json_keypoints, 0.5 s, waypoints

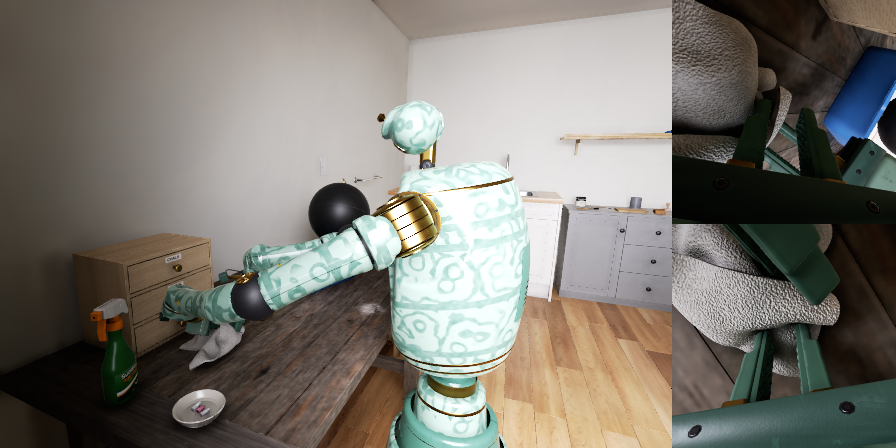R 611 123 28, 20 34 -92, 93 -36 7, 20. L 645 159 51, 21 -77 -60, 18 -58 80, 24. Base. Camera -95 922 539, 42 -89 -19, -91 -42 0
{"right": {"points": [586.4, 82.3, 137.9, 591.8, 130.3, 26.2, 629.2, 115.7, 29.0]}, "left": {"points": [620.2, 251.1, 123.8, 649.2, 146.2, 68.6, 641.5, 171.5, 33.8]}, "base": [0.0, 0.0, 0.000]}

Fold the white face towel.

{"right": {"points": [586.0, 82.1, 137.3, 591.9, 130.4, 25.7, 629.3, 115.7, 28.6]}, "left": {"points": [621.0, 248.0, 125.8, 650.0, 143.1, 70.7, 642.4, 168.4, 35.8]}, "base": [0.2, 0.0, 0.000]}
